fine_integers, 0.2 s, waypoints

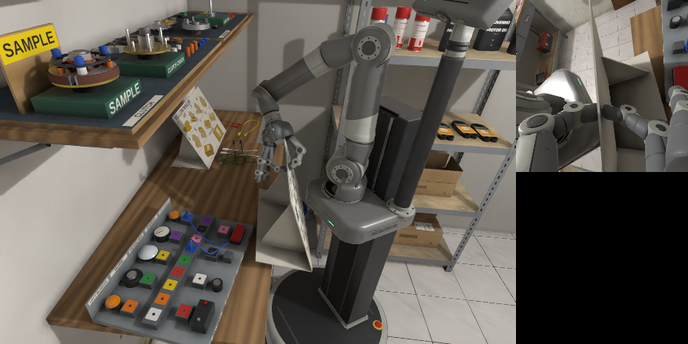R 242 -83 1119, 1 70 -71, 73 -49 -48, 0, tips 0 -14 157, 30 107 171, 0 9 160, -30 100 174. Base. Camera 728 691 1714, -36 -75 -56, -91 42 2
24208,-8258,111888,-22044,-9472,-3973,0,0,-1369,15730,3034,10671,17069,0,913,15999,-3034,9966,17428,0,0,0

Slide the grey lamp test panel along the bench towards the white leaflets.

24977,-9013,113584,-21961,-9398,-3937,44,0,-482,15140,3034,10171,17369,0,-705,14957,-3034,9566,17628,1,0,8
